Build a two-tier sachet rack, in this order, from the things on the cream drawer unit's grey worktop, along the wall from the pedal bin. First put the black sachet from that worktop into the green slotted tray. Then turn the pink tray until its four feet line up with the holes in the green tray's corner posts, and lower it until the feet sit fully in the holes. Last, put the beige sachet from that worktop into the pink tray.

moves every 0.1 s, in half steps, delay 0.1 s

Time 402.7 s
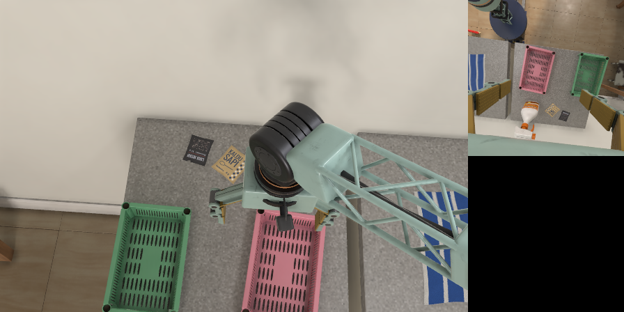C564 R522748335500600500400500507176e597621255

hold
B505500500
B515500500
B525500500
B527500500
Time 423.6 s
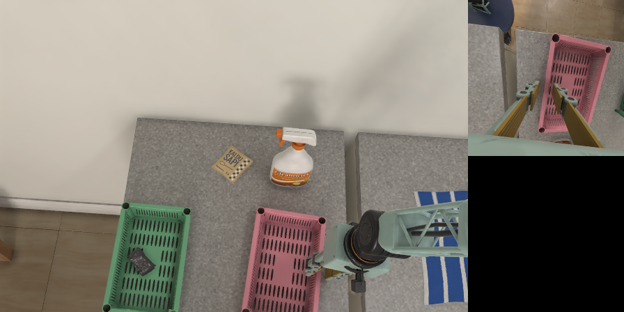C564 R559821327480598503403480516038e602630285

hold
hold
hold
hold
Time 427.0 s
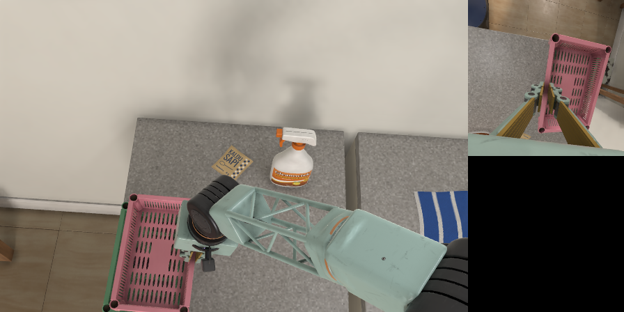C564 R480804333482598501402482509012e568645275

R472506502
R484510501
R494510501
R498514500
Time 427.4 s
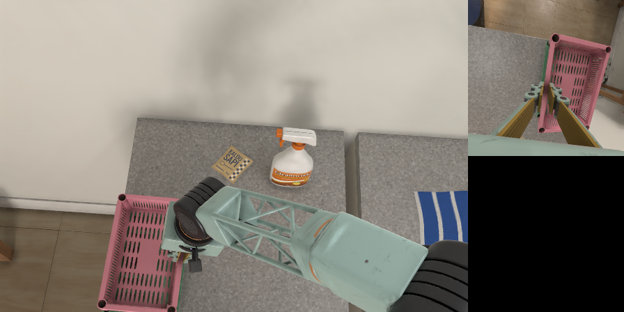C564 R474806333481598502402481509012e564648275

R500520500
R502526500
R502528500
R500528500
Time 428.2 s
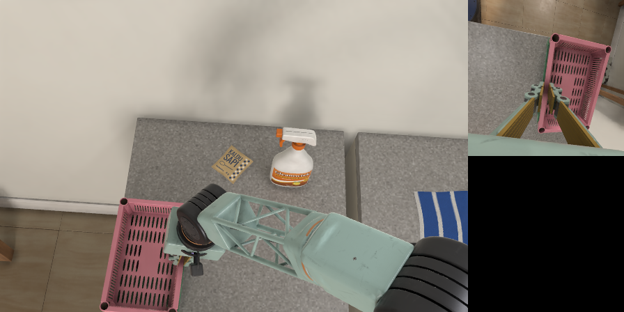C564 R475813333480598502402480509012e561652277

R500504500500500500526
hold
hold
hold
hold
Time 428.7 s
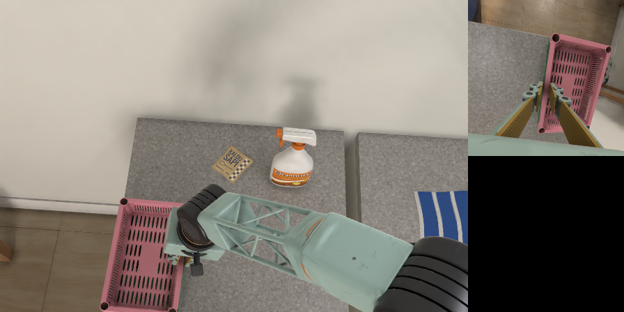C564 R475814333480598502402480509025e561652277

R500498500
R501492504
R503478516500502498500
R508470535500506498507
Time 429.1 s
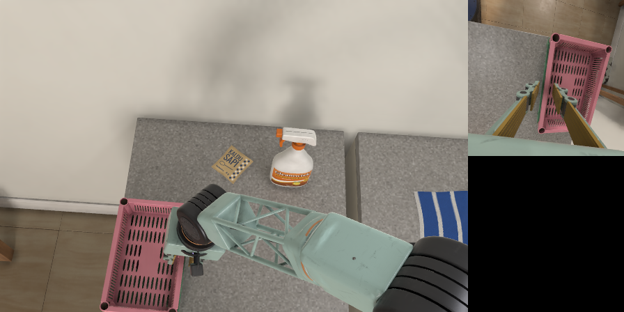C564 R475813333480598502402480509038e561652277

R514474563497512497500
R519484586497516495515
R520494600496518493500
R524500599499520494508
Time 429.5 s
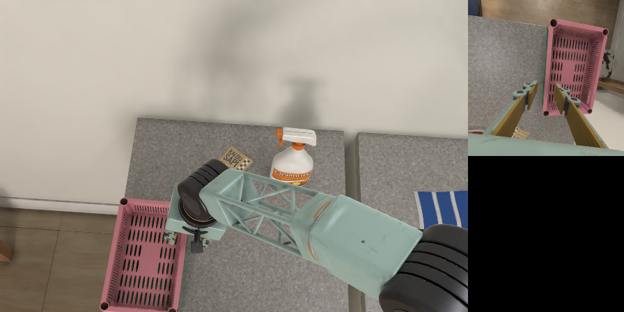C564 R477807346483598502403483517053e564653283

R527502598499520494500
R531502598499520494509
R535502597501520494500
R543504593501520494508
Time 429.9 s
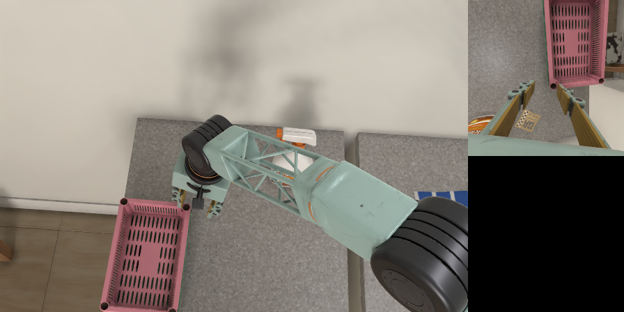C564 R483807367488599501406488531068e565663295

R548502590501520494500
R552506589501520494509
R553512585501520494500
R552526579501520494508
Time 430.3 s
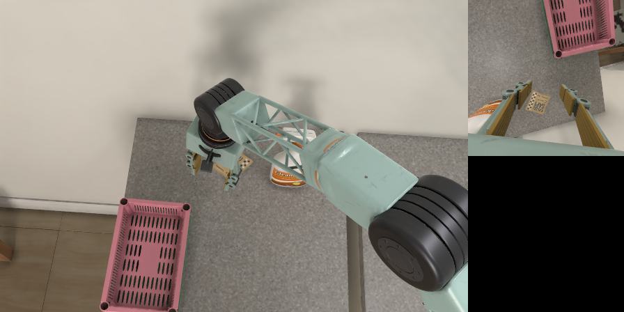C564 R493808387493600501411493545084e568672306

R546552570501520494500
R537570556501518494506
R524582534501518494500
R512578518501514496500
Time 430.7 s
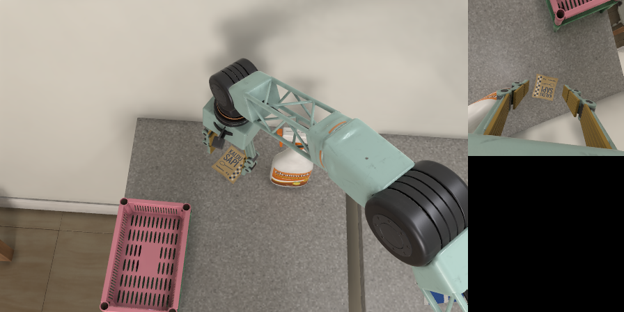C564 R503817402498600499418498558098e571684317

R504560507503506497500
R500538502
R500518498
R500508498502500500500
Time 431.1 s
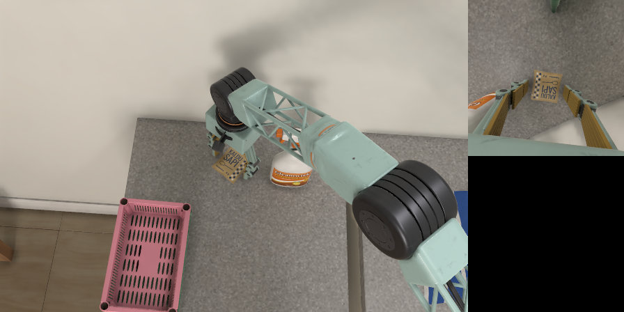C564 R505830405500600499422500563098e569693321

hold
hold
hold
R500500500500500500460
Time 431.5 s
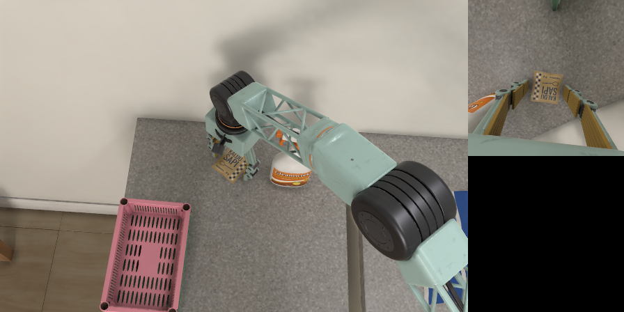C564 R505831405500600500422500563098e568693321

R500500500500500500460
R500500500500500500460
R500500500500500500460
R500502500500500500490
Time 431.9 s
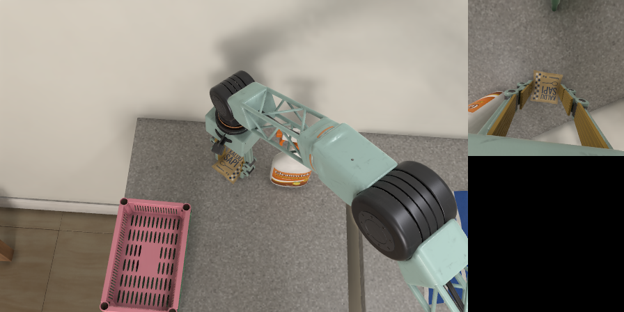C564 R505831405500600500422500563067e568693321

R500504500500500500490
R502504500500500500490
R500504498498500500490
R498504500500500500490
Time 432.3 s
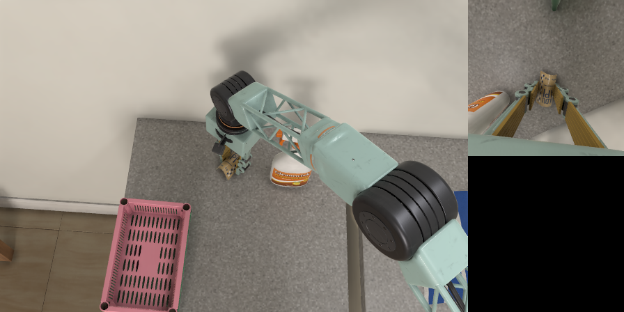C564 R505831405500600500422500563039e569693320

R500502500500500500490
R500502500500500500490
R500502502500500500490
R498502500500500500490
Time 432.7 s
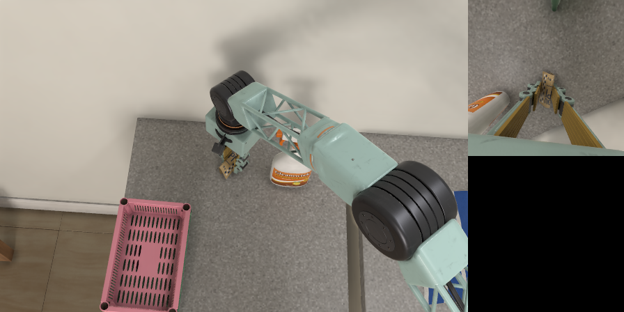C564 R505831405500600500422500563029e568693321

R500502500500500500490
R500500500500500500490
R500500500500500500490
R500500500500500500490
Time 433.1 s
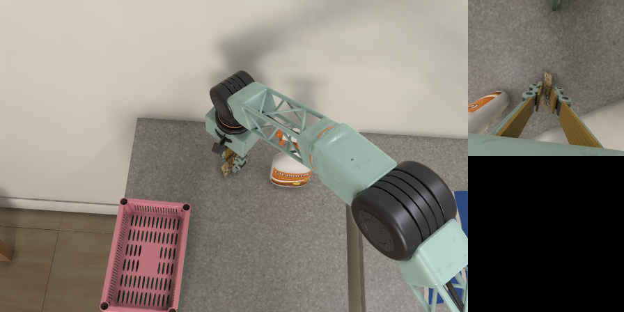C564 R505831405500600500422500563019e568693321

R500500500500500500490
R500500500500500500495
hold
hold
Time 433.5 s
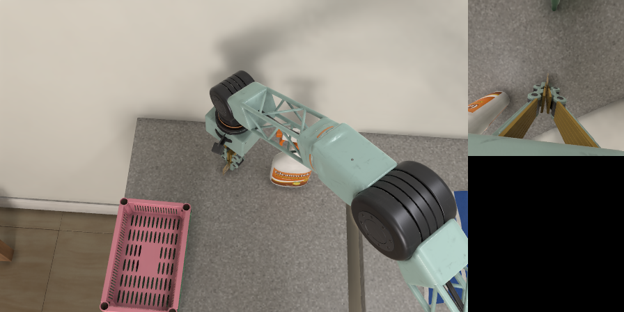C564 R505831405500600500422500563002e568693321

hold
hold
hold
hold
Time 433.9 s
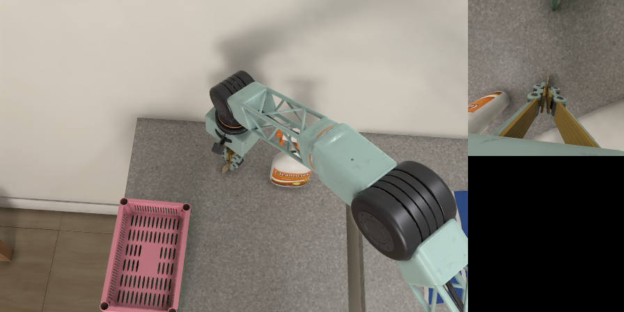C564 R505831405500600500422500563002e568693321

hold
hold
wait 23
R500492500
R500470500
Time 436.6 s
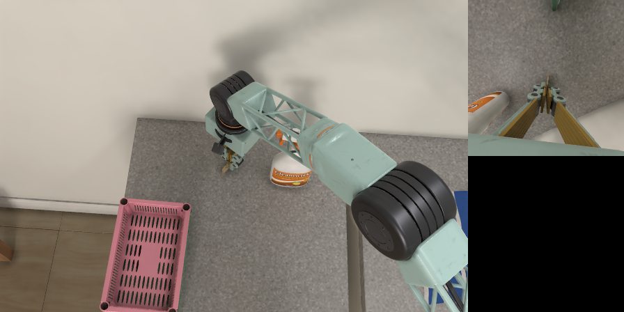C564 R505831405500600500422500563002e568693321

R497444497
R492420490
R482410475
R468414458
